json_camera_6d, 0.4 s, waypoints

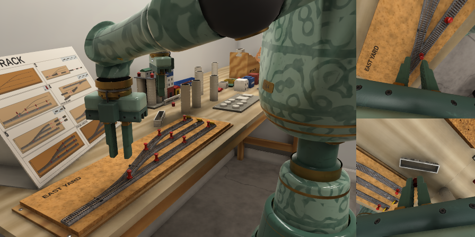R -58 -88 987, 2 95 32, -31 -30 90, 9. L -118 67 602, 2 95 32, 97 5 -22, 21. Base. Camera 318, -3 -95 -31
{"right": {"position": [-0.058, -0.088, 0.987], "rotation": [-0.952, 0.112, -0.285, -0.306, -0.299, 0.904], "gripper": 0.009}, "left": {"position": [-0.118, 0.067, 0.602], "rotation": [0.226, -0.315, 0.922, 0.974, 0.050, -0.222], "gripper": 0.021}, "base": [0.000, 0.000, 0.000]}

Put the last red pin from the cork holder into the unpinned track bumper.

{"right": {"position": [0.014, -0.069, 0.936], "rotation": [-0.725, 0.233, -0.648, -0.688, -0.214, 0.694], "gripper": 0.000}, "left": {"position": [-0.118, 0.067, 0.602], "rotation": [0.226, -0.314, 0.922, 0.974, 0.050, -0.222], "gripper": 0.021}, "base": [0.000, 0.000, 0.000]}
